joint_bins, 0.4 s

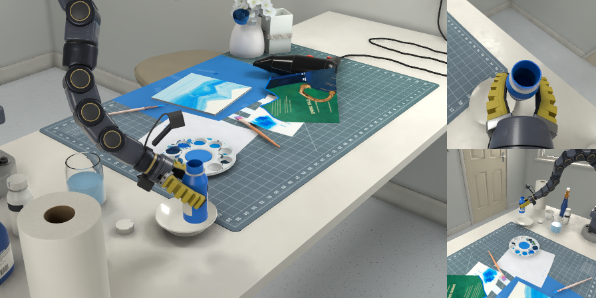R joints 95 16 -27 30 -19 -22 -143, 157 -485 120, 54 -63 -56, -76 -65 0, 42. Camera -511 -1106 715, 67 56 -49, 65 -76 1

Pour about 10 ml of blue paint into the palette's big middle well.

88 126 132 130 110 125 161 92
